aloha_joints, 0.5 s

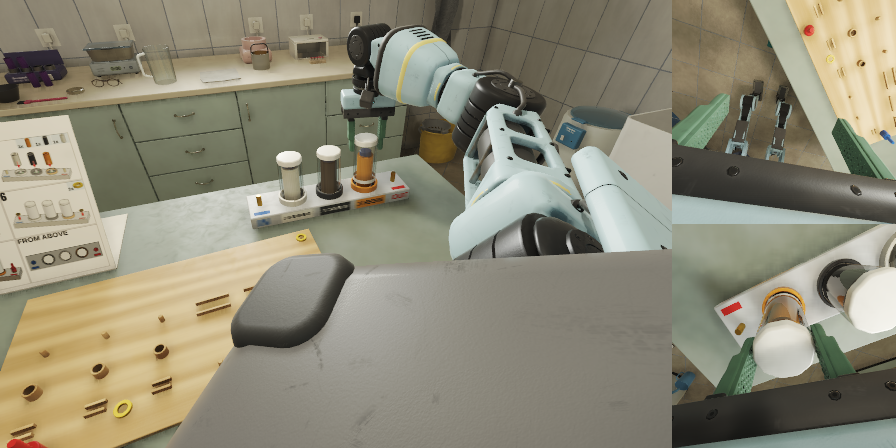R joints 145 93 -111 60 83 -99 -150, 309 -775 149, -1 0 -100, 89 45 -1, 55. L joints 126 3 -67 84 -80 114 -94, 431 -34 317, 0 0 -100, 0 -100 0, 110. Torso joints 432. Base. Head -70 40. Camera 129 -80 502, 26 -72 -64, -94 -34 0
[2.191, 0.051, -1.173, 1.467, -1.393, 1.991, -1.647, 1.00, 2.538, 1.619, -1.931, 1.050, 1.447, -1.736, -2.610, 0.50, 0.432, 0.000, 0.000, 0.000, -1.221, 0.695]

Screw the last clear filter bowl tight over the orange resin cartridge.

[2.191, 0.051, -1.174, 1.465, -1.393, 1.991, -1.648, 1.00, 2.522, 1.622, -1.943, 1.055, 1.461, -1.712, -2.606, 0.42, 0.432, 0.000, 0.000, 0.000, -1.220, 0.696]
